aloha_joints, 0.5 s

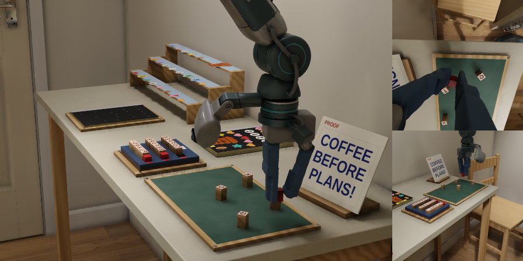R joints 24 56 87 0 37 -80, 595 -251 55, 0 0 -100, -82 57 0, 15. Torso joints 266. Camera -233 -922 502, 66 69 -30, 73 -69 0
[0.419, 0.970, 1.523, 0.004, 0.646, -1.392, 0.16, 0.266]

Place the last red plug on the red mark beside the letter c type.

[0.233, 0.927, 1.575, 0.009, 0.634, -1.297, 0.13, 0.266]
